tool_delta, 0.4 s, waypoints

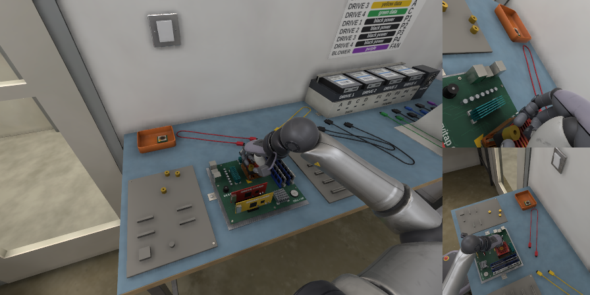R 84 416 375, 0 100 0, -59 0 81, 11, tips 14 23 90, 15 55 91, 5 36 62, -8 34 55. Base. Head -30 42. Camera 476, 0 67 74, 100 0 0

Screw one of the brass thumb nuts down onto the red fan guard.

R500500502500500501496t500500500i500492500m500500499r500500500 B500500500 E499500
